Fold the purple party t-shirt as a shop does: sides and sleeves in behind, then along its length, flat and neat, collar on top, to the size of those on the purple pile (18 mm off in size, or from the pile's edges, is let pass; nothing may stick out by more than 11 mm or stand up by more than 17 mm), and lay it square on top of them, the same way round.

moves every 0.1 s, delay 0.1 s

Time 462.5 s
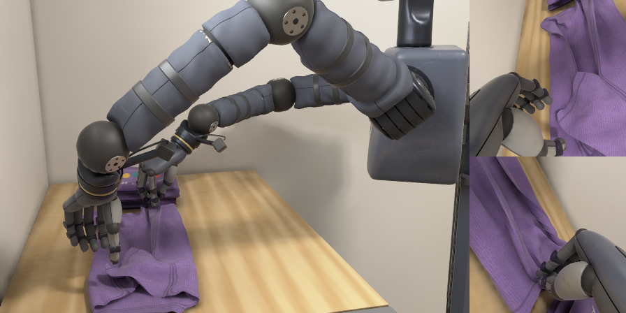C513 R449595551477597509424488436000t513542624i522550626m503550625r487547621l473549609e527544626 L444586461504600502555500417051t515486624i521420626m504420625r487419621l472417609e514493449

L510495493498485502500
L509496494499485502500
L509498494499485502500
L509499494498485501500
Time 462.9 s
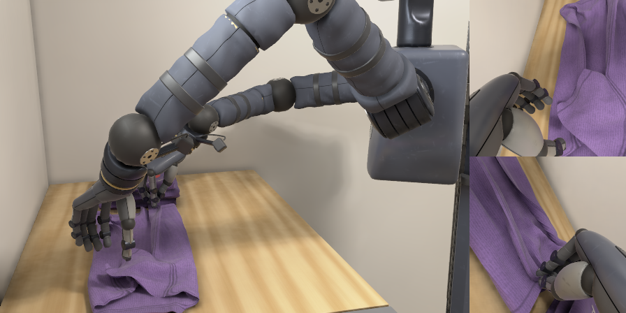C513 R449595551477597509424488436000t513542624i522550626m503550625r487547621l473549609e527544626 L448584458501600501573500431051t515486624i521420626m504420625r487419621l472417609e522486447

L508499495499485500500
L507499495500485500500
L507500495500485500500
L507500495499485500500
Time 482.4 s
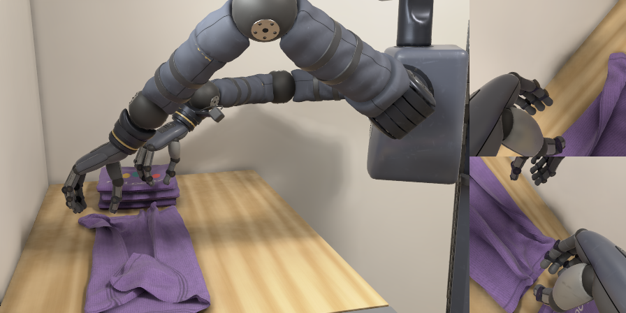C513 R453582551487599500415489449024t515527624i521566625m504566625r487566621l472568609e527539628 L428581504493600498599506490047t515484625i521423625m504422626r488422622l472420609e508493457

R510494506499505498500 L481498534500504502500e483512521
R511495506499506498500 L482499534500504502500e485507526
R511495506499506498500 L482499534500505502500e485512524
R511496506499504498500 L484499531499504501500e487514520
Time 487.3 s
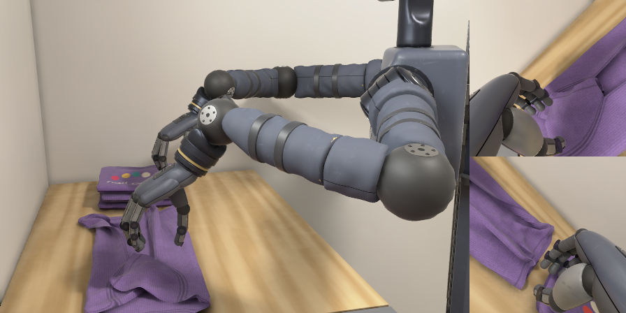C513 R462578555493600499408493462024t515527624i521566625m504566625r487566621l472568609e530536635 L465583462500600500600500508047t515484625i521423625m504422626r488422622l472420609e554545414

Le500490499
Le500490499
hold
Le501493498
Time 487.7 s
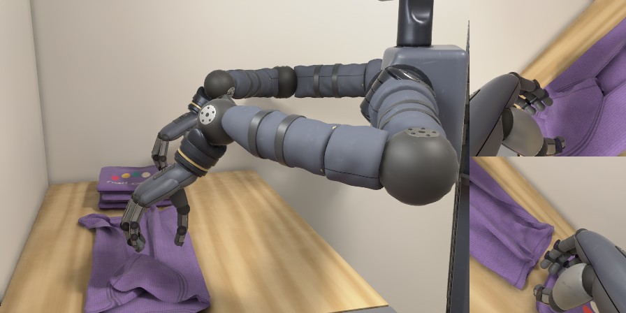C513 R462578555493600499408493462024t515527624i521566625m504566625r487566621l472568609e530536635 L465583462500600500600500508047t515484625i521423625m504422626r488422622l472420609e554540414

hold
hold
hold
hold
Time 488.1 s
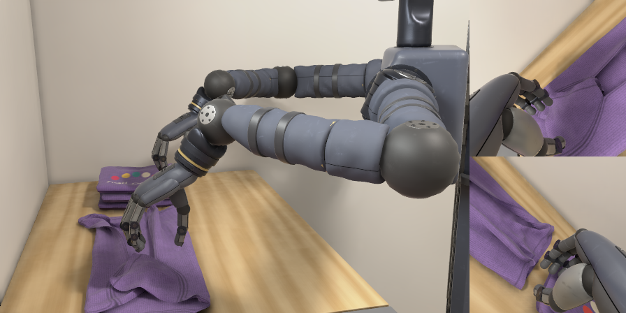C513 R462578555493600499408493462024t515527624i521566625m504566625r487566621l472568609e530536635 L465583462500600500600500508047t515484625i521423625m504422626r488422622l472420609e554538414

hold
Le501506500
Le500511501
Le500512501
Le500512501
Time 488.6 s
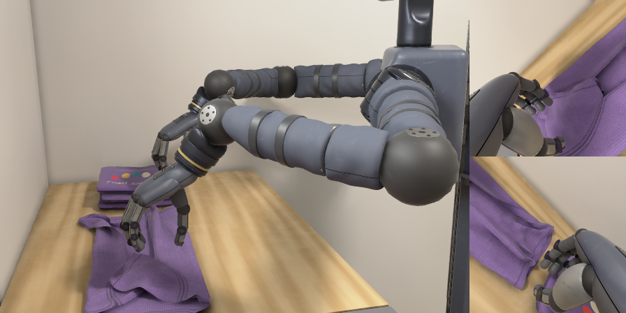C513 R462578555493600499408493462024t515527624i521566625m504566625r487566621l472568609e530536635 L465583462500600500600500508047t515484625i521423625m504422626r488422622l472420609e554541414

Le499513502
Le500514502
Le499515503
Le499516503
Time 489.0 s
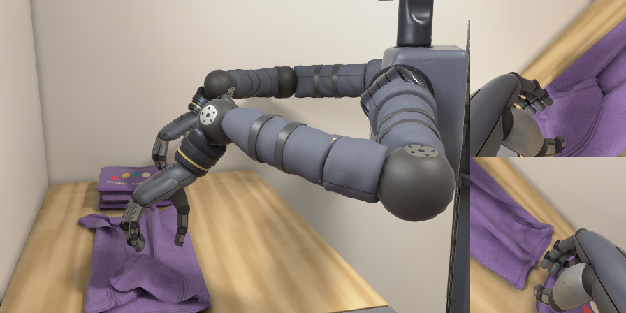C513 R462578555493600499408493462024t515527624i521566625m504566625r487566621l472568609e530536635 L465583462500600500600500508047t515484625i521423625m504422626r488422622l472420609e553546415

Le499518504
Le499520505
Le498521506
Le498523507
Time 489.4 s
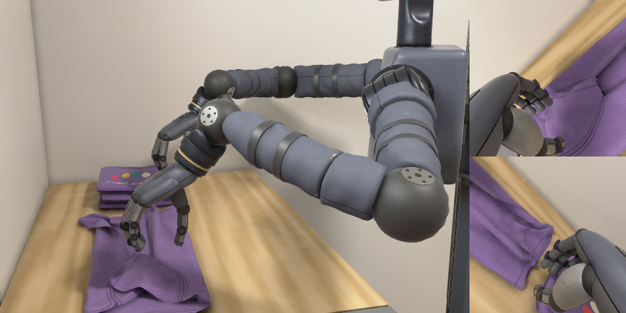C513 R462578555493600499408493462024t515527624i521566625m504566625r487566621l472568609e530536635 L465583462500600500600500508047t515484625i521423625m504422626r488422622l472420609e553554416

hold
hold
Le500504501
hold
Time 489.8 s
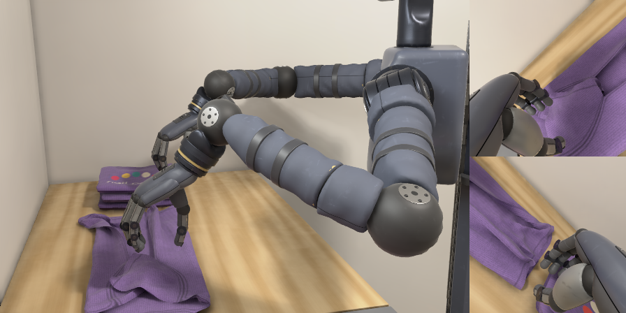C513 R462578555493600499408493462024t515527624i521566625m504566625r487566621l472568609e530536635 L465583462500600500600500508047t515484625i521423625m504422626r488422622l472420609e552560418

hold
L499501502t500497500i500501500m500502500r500502500l500502500
L497503504t500494499i500510500m500511499r500510500l500506500
L495506507501500499500t500494499m500506499r500505500
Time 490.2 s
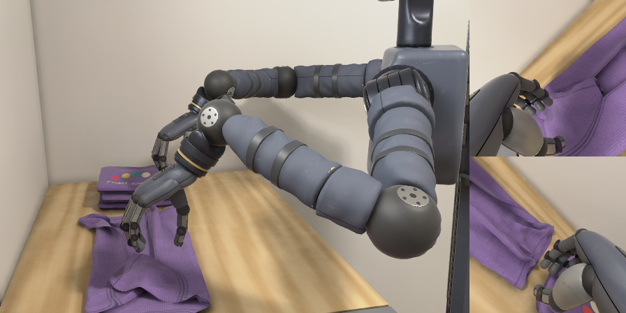C513 R462578555493600499408493462024t515527624i521566625m504566625r487566621l472568609e530536635 L465583463500600500600500508044t515483625i521423625m504424626r488423622l472421609e552560419

L494508509501500498500t500495500i500505500m500505500r500505500l500506500
L493510509500500498500t500497500i500502500m500503500r500503500l500505500
L494512509500500498500t500497500
L495514508501500498500m500501500
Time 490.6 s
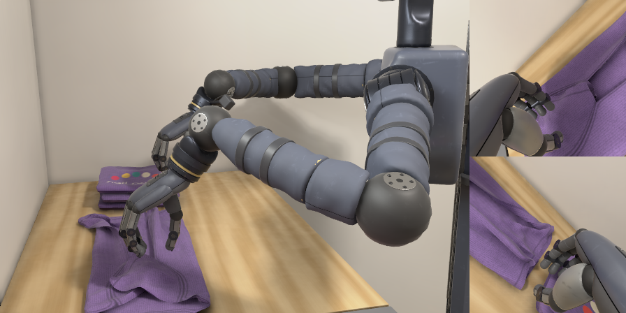C513 R462578555493600499408493462024t515527624i521566625m504566625r487566621l472568609e530536635 L462587466503600500600497508030t515477624i521432625m504432625r488431622l472429609e548556418

L497514506501500498500t500492499i500505499m500501500
L498515505t500499500i500501500
L499515504t500494499i500503500m500502500
L500515503t500502500i500498500m500500501e500500500
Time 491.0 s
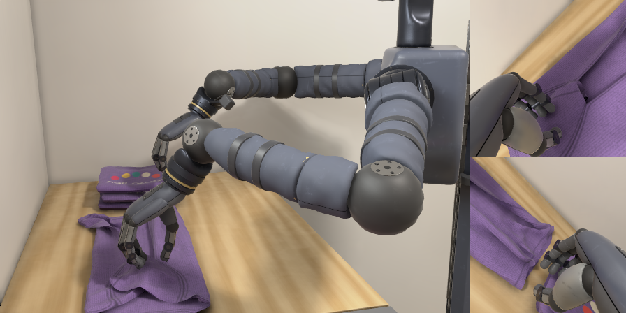C513 R462578555493600499408493462024t515527624i521566625m504566625r487566621l472568609e530536635 L461594469505600501600495508023t515472624i521434625m504433625r488432622l472430609e545552418

L500513501i500498500m500499500
L500510501t500503501m500499500
L500506500
L500503500
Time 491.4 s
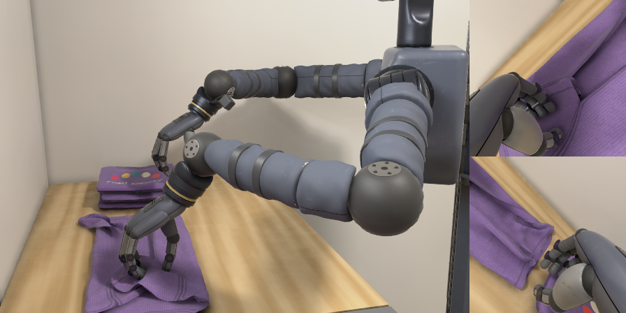C513 R462578555493600499408493462024t515527624i521566625m504566625r487566621l472568609e530536635 L461599469505600501600495508026t515474624i521433625m504433625r488432622l472430609e545552418

hold
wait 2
L500502500
L500503500r499501500
L500503500
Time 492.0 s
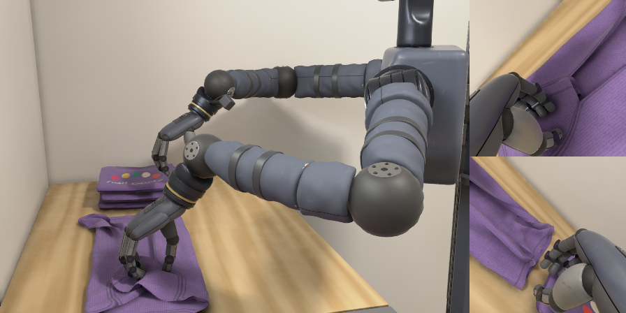C513 R462578555493600499408493462024t515527624i521566625m504566625r487566621l472568609e530536635 L461599469505600501600495508026t515474624i521433625m504433625r488432622l472430609e545553418

L501503500i501499501
L501503500m500499501
L500504500
hold
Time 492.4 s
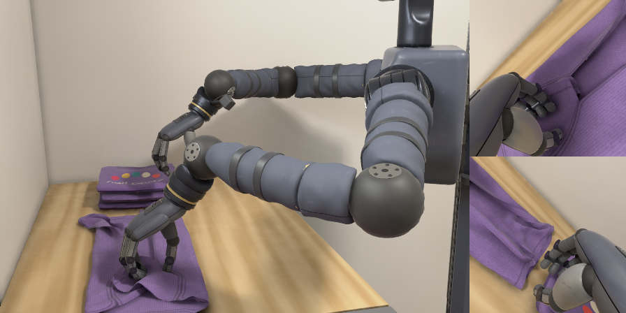C513 R462578555493600499408493462024t515527624i521566625m504566625r487566621l472568609e530536635 L461599469504600501600496508025t515474625i521433625m504433625r487433622l472430609e546553418

Lm500498501
L501504500i500498500
L501505500i500497500r501499500
hold
Li500497501m500497501
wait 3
L500502500i500497501
